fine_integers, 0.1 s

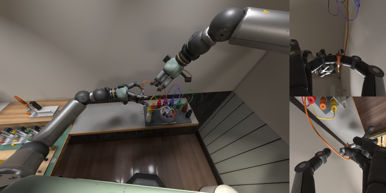R 549 -31 1196, 14 52 -84, -94 33 5, 30, tips 0 -24 145, 23 41 147, 0 23 147, -23 41 146. L 537 45 1146, 24 -97 4, 97 24 4, 4, tips 0 14 128, 23 -88 141, 0 -8 130, -23 -78 145. Base. Camera 135 7 1512, 69 6 -72, 8 -100 0
54893,-3124,119581,-15308,21806,4967,2980,0,-2447,14517,2303,4096,14673,0,2304,14691,-2303,4059,14641,53722,4503,114587,10271,12557,-10170,409,0,1366,12837,2303,-8756,14100,0,-813,12955,-2303,-7774,14477,0,0,0

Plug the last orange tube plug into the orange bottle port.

54631,-1889,121106,-17904,19928,5661,2991,0,-2477,14508,2303,4175,14610,0,2293,14697,-2303,4054,14647,53732,4539,114569,10267,12556,-10174,0,0,-125,11961,2303,-8915,14026,0,1787,10651,-2303,-7849,14484,3,5,4
